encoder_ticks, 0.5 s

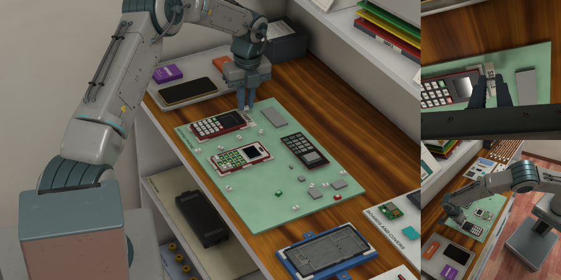R joints 28 60 -22 69 23 56 -63, 553 -414 46, 0 0 -100, 16 -99 0, 13. Torso joints 567. Base. Camera -818 -54 1094, 76 -15 -64, -19 -98 0
2368,2726,1796,2834,2311,2683,1335,13,567,0,0,2048

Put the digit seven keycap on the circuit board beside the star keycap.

2240,2585,1648,3217,2484,2536,1799,10,566,0,0,2048
